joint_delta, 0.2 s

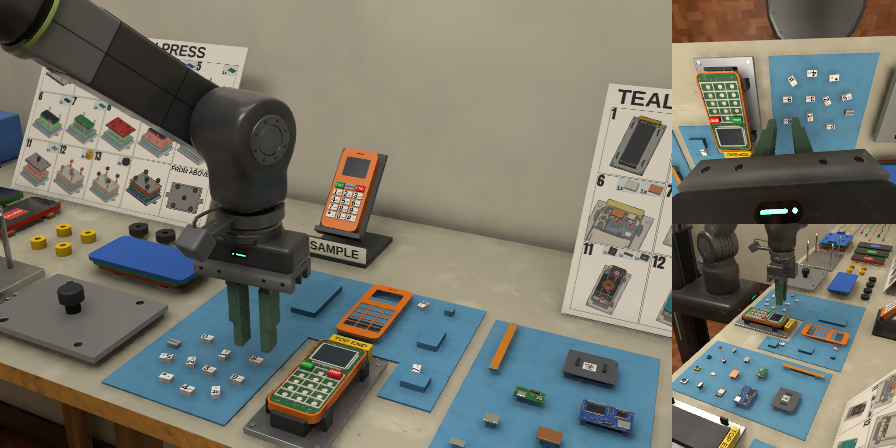R joints 21 24 103 0 54 -22, 398 -199 44, 0 -1 -100, -2 100 -1, 21. Torso joints 380. Camera -156 -531 454, 84 36 -40, 40 -92 1

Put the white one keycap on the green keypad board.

R447498529502471540496
